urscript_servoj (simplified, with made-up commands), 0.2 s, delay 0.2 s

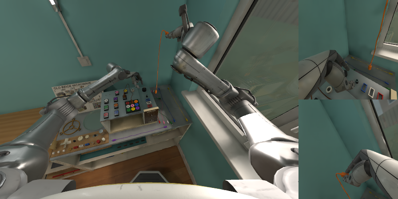R joints 57 36 -36 128 5 -96 125, 680 -100 1480, 71 58 -39, 68 -72 16, 1, tips 16 38 135, 17 62 136, 7 48 68, -11 46 61. L joints 50 37 -45 89 66 -55 35, 732 70 1122, -19 -45 -87, -92 38 0, 22, tips 14 -24 134, 16 -77 136, 7 -47 80, -11 -43 71. Torso joints 939. Base. Head 0 49. Camera 136 0 1635, 66 0 -75, 0 -100 0
right: servoj([0.9944, 0.6210, -0.6211, 2.2294, 0.0946, -1.6775, 2.1805])
right: rq_move(253)
right: set_thumb([0.016, 0.038, 0.135])
right: set_index([0.017, 0.062, 0.136])
right: set_middle([0.007, 0.048, 0.068])
right: set_ring([-0.011, 0.046, 0.061])
left: servoj([0.8777, 0.6408, -0.7778, 1.5562, 1.1594, -0.9565, 0.6105])
left: rq_move(202)
left: set_thumb([0.014, -0.024, 0.134])
left: set_index([0.016, -0.077, 0.136])
left: set_middle([0.007, -0.047, 0.080])
left: set_ring([-0.011, -0.043, 0.071])
set_torso([0.939])
set_base([0.000, 0.000, 0.0000])
set_head([0.0008, 0.8499])

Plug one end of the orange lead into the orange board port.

right: servoj([0.9937, 0.6214, -0.6204, 2.2300, 0.0950, -1.6762, 2.1805])
right: rq_move(255)
right: set_thumb([0.019, 0.046, 0.133])
right: set_index([0.019, 0.053, 0.133])
left: servoj([0.9298, 0.5437, -0.8099, 1.4314, 1.1897, -0.9379, 0.5224])
left: set_index([0.016, -0.078, 0.136])
left: set_middle([0.007, -0.047, 0.081])
left: set_ring([-0.011, -0.044, 0.072])
set_base([0.000, 0.000, -0.0005])
set_head([-0.0014, 0.8499])
